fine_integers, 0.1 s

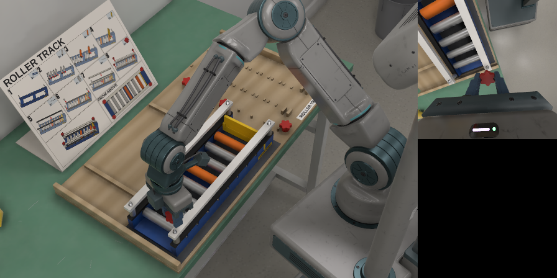R 312 386 990, 0 0 -100, -100 9 0, 31. Base. Camera -303 790 2088, 50 -42 -76, -68 -73 -4
31154,38646,99049,-21180,23186,54,3140,0,0,0

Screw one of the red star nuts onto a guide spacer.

31158,38663,97936,-21172,23194,53,141,1,2,0
